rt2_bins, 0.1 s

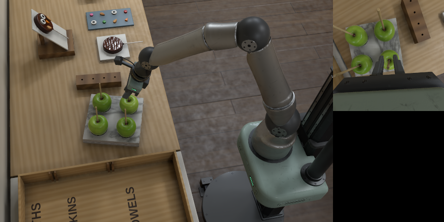R 536 -264 126, 35 -13 -93, -34 -94 0, 24. Camera 653 666 1389, -16 -54 -83, -98 21 6

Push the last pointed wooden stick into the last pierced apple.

0 128 128 135 128 128 128 200
